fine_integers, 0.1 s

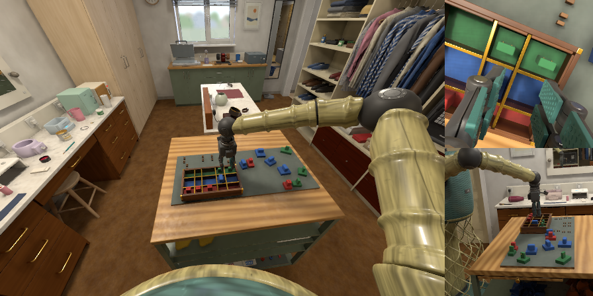R 709 37 135, 1 0 -100, 30 -95 0, 40. Base. Camera 135 8 720, 77 7 -63, 9 -100 0
70853,3674,13500,-31029,-4710,-169,4019,0,0,0

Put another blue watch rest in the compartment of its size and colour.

75035,135,13191,-31023,-5266,-158,4020,2,-18,-1
